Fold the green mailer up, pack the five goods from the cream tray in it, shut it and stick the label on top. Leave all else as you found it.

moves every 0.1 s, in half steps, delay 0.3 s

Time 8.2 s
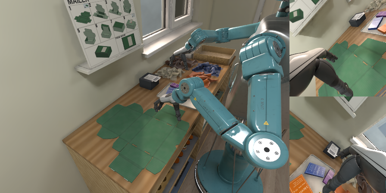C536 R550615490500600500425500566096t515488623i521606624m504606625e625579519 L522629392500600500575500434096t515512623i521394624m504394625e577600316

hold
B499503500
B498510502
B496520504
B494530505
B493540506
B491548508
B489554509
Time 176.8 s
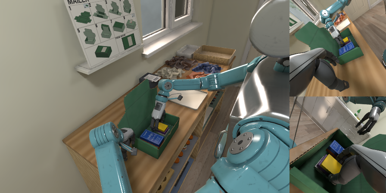C536 R512661405500600500445500416045t515515624i521575626m504575626e592618439 L477639351500600499477500403066t515494624i521413626m504413626e494615267

Rt500496500
hold
hold
R500492500
R500478500
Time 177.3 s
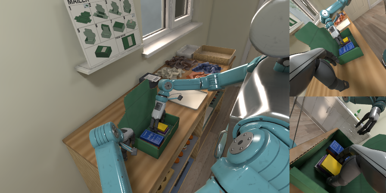C536 R512661405500600500445500416066t515506624i522587626m504587626e592618439 L477639351500600499477500403066t515494624i521413626m504413626e494615267

R500458500
R500442500
R502430506498494504500 L503488508504510502500
R507426517496482515500 L505470521513528505500
R510424527495474523500 L508456531523542508500
R512426531494470526500 L509450533526546509500
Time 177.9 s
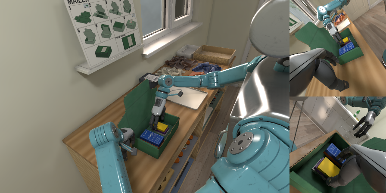C536 R512653404500600500445500416066t515506624i521587626m504587626e591616440 L477639351500600500477500403066t515494624i521413626m504413626e494615267

R511426529493468527500 L509450533526546509500
R512426531493466527500 L509450533523546508500
R510426532493466527500 L507450534523548508500
R510428532493466527500 L507452534524548510500
R501436539495472523500 L506452535523546508500
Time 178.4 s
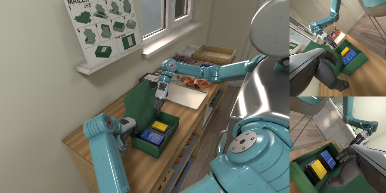C536 R513633410481598494466487407066t515506624i521587626m504587626e594610446 L479628359497598518445514417066t515494624i521413626m504413626e491614274

R484448553497482517500 L502454538523542508500
R469460567499492508500 L483460552516532506500
R460468575 L459470574510516503500
R465478562500500500500 L456480569503504500500
R481490531 L475492537
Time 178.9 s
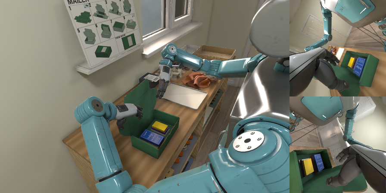C536 R512614422462591481496478403066t515506624i521587626m504587626e591602449 L480614370502591541414523454066t515494624i521413626m504413626e486608292

hold
hold
hold
R501502502500500500500
hold
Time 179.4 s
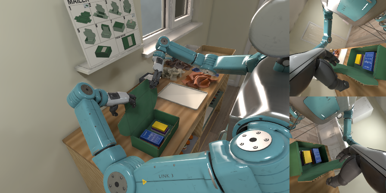C536 R507611432462590480497477403066t515506624i521587626m504587626e585596449 L474610381504590543412523459066t515494624i521413626m504413626e484602302

R500516500e507502503 L500516500
R498546501 L498548501
R498570501 L497572502
R498578501 L498578501
R500562500500510500500 L502560499500492500500
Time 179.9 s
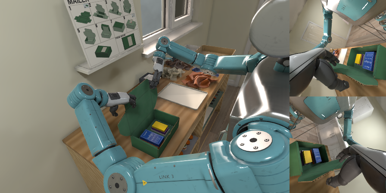C536 R507612432462590480497477403066t515506624i521587626m504587626e586596449 L474611381503590543412523458066t515494624i521413626m504413626e484603301

R502532496501524502500 L504530499500476503500
R505506494503534500500 L508506497501466504500
R507498493503538500500 L510500497501462504500
R507498490504544499500 L513500498500456503500
R510498483504552499500 L519498499497448502500m500499500
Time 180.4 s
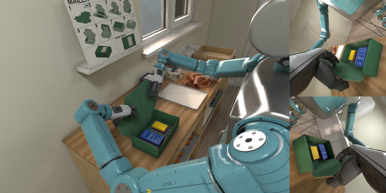C536 R506627432461590483489477403066t515506624i521587626m504587626e591604448 L473627381500591542415523452066t515494624i521413626m504413626e488611297

R511498475502558496500m499500499 L527498500496442501500
R508498470501560494500t502501500m499500499 L531498505493438497500t502500501
R502498464500558493500 L531498512492440496500m499499500
R495498462497554492500t503501500 L533498518494446495500t503500501
R488498459495546493500 L533498526497456495500t503499500m498498500
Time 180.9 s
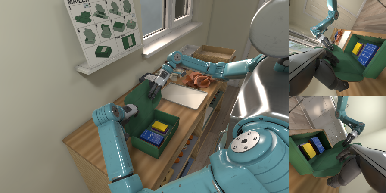C536 R509627429459591504450482415066t514506624i521587626m505587625e604609450 L477626380480591536442519421066t514494624i521413626m505413625e492618286

R484498460495534496500m499502501 L532498531498466494500t502500500m499500500
R480498462496520498500 L527498535499480496500t501496500i500503500m500502500
R478500466 L522500534499494498500t501492500i500505500m500503500
R483500473500500500500 L516500526t501491500i500505500
Rm499502500 L509500513t501500500i500497500m500497500
